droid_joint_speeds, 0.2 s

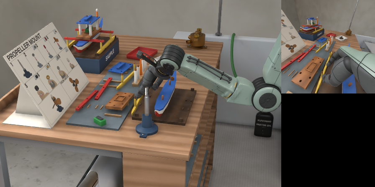R joints -22 11 107 -41 -94 97, 640 74 79, 49 11 -87, 23 -97 0, 19, tips 19 30 148, 20 83 150, 8 52 89, -13 49 80. Torso joints 634. Base. Camera -31 1499 804, 39 -82 -42, -91 -42 -1

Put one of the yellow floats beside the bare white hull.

[0.00, -0.01, 0.00, 0.00, 0.01, 0.01, 0.84, 0.000, 0.000, 0.000, 0.000, 0.000, 0.000, 0.000, 0.000, 0.000, 0.000, 0.000, 0.000, -0.010, 0.000, 0.000, 0.00]
